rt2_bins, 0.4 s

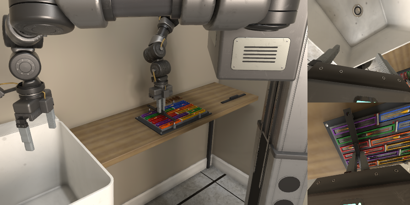R 322 -365 60, 0 0 -100, -72 -70 0, 11. L 608 176 226, 0 0 -100, 0 -100 0, 110. Base. Camera 200 752 597, 13 -91 -41, -99 -13 -2

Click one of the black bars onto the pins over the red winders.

0 127 127 124 128 128 128 255 128 128 128 128 128 128 0 128 128 128
